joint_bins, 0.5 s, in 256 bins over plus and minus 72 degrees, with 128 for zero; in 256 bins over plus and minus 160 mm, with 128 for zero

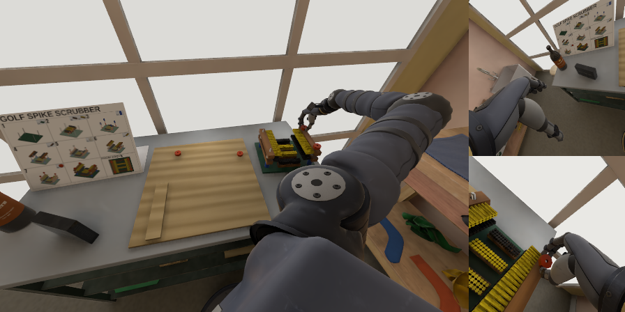R joints 67 111 -95 62 127 -36 -26, 236 -835 134, 0 0 -100, 81 -59 0, 24, tips 12 29 123, 25 66 125, 7 69 125, -10 40 63, -21 39 56. L joints 4 118 36 118 111 -79 43, 401 303 462, 0 0 -100, -100 0 0, 96, tips 15 12 123, 21 -106 124, 4 -106 125, -13 -107 122, -28 -104 102. Torso joints 776. Base. Head -52 44. Camera 100 -65 603, 44 -57 -70, -79 -61 0

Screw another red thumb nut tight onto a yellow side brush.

118 129 132 133 121 134 148 23 130 136 124 128 124 127 128 123 126 128 129 124 127 128 126 128 128 128 128 128 128 128 255 128 128 128 128 128 128 128 128 128 128 128 128 128 128 128 128 128 128 128 128 128
